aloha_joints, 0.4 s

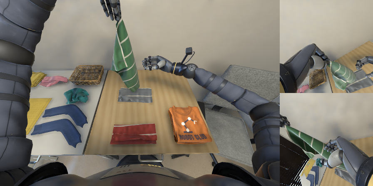R joints 59 48 -66 100 136 -20 20, 561 -32 1092, -22 97 -11, 98 22 0, 37, tips 15 21 124, 21 72 125, 4 73 125, -12 73 121, -28 75 109. L joints 100 26 -55 91 61 -98 54, 597 84 1292, 17 -14 -97, -98 4 -18, 0, tips 14 -42 125, 17 -52 126, 3 -48 125, -13 -47 122, -27 -49 110. Torso joints 703. Base. Head 0 52. Camera 125 0 1407, 61 0 -79, 0 -100 0
[1.742, 0.447, -0.963, 1.582, 1.062, -1.709, 0.949, 0.00, 0.014, -0.042, 0.125, 0.017, -0.052, 0.126, 0.003, -0.048, 0.125, -0.013, -0.047, 0.122, -0.027, -0.049, 0.110, 1.030, 0.837, -1.154, 1.739, 2.378, -0.355, 0.344, 0.38, 0.015, 0.021, 0.124, 0.021, 0.072, 0.125, 0.004, 0.073, 0.125, -0.012, 0.073, 0.121, -0.028, 0.075, 0.109, 0.703, 0.000, 0.000, 0.000, 0.001, 0.909]

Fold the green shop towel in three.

[1.778, 0.417, -1.018, 1.570, 1.015, -1.761, 1.077, 0.00, 0.018, -0.064, 0.115, 0.019, -0.037, 0.120, 0.005, -0.044, 0.122, -0.013, -0.047, 0.122, -0.027, -0.049, 0.110, 1.055, 0.842, -1.194, 1.769, 2.353, -0.293, 0.386, 0.39, 0.015, 0.021, 0.124, 0.021, 0.072, 0.125, 0.004, 0.073, 0.125, -0.012, 0.073, 0.121, -0.028, 0.075, 0.109, 0.703, 0.000, 0.000, 0.000, -0.001, 0.908]
